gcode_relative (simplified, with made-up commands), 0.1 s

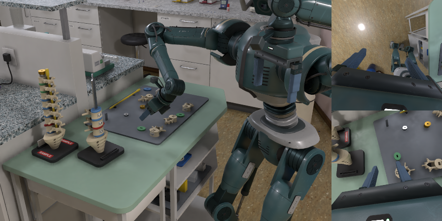R 381 -316 921, 32 -59 -74, -88 -48 0, 51. L 323 334 1261, 0 0 -100, 0 -100 0, 110. Base. Camera 954 999 1639, -40 -80 -44, -89 46 -2

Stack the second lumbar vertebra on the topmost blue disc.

T1 G91 G1 X-9.7 Y-3.8 Z-8.6 A0.1 B-0.1 C0.1 S50.7
